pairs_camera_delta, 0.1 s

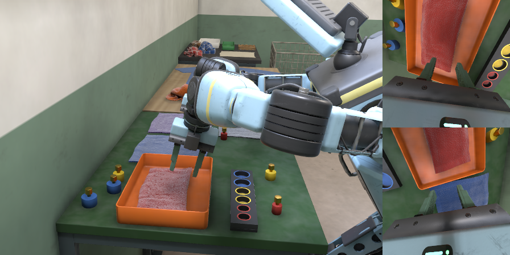R 1 28 1174, -27 93 27, -96 -28 0, 51. L -17 103 967, -24 88 41, 96 27 0, 48. Base. Camera 530, 2 -94 -33

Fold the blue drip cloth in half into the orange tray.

R: position x=-7 y=-15 z=+42 rotation rx=-0.1 ry=+1.3 rz=-2.2 | L: position x=-9 y=-15 z=+42 rotation rx=-0.1 ry=+1.3 rz=-2.2 | base forward=+0 left=+0 turn_left=+0.0
